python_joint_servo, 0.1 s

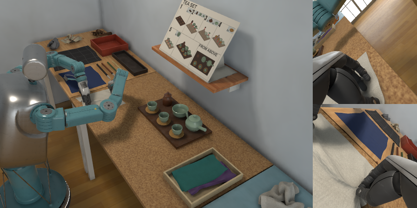R joints 104 17 -69 69 97 -74 -38, 651 -11 15, 1 0 -100, 7 100 0, 0, tips 18 45 122, 18 55 126, 5 47 123. L joints 109 34 -81 117 97 -61 -13, 467 12 15, 0 -1 -100, 7 100 -1, 30, tips 15 -17 125, 21 -69 125, 4 -56 126. Torso joints 58. Base. Camera -93 -1439 1098, 49 64 -59, 80 -60 1
right.servo_j([1.822, 0.293, -1.208, 1.197, 1.697, -1.283, -0.671])
right.gripper.move(0.000)
right.move_thumb(0.018, 0.045, 0.122)
right.move_index(0.018, 0.055, 0.126)
right.move_middle(0.005, 0.047, 0.123)
left.servo_j([1.896, 0.596, -1.407, 2.049, 1.694, -1.065, -0.222])
left.gripper.move(0.030)
left.move_thumb(0.015, -0.017, 0.125)
left.move_index(0.021, -0.069, 0.125)
left.move_middle(0.004, -0.056, 0.126)
torso.move(0.058)
base.move(0.000, 0.000, 0.000)

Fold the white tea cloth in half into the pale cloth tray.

right.servo_j([1.819, 0.293, -1.210, 1.192, 1.696, -1.284, -0.676])
right.move_thumb(0.018, 0.062, 0.114)
right.move_index(0.019, 0.038, 0.118)
right.move_middle(0.005, 0.042, 0.121)
left.servo_j([1.887, 0.598, -1.412, 2.047, 1.690, -1.059, -0.229])
left.gripper.move(0.000)
left.move_thumb(0.018, -0.048, 0.117)
left.move_index(0.020, -0.053, 0.120)
left.move_middle(0.005, -0.047, 0.121)
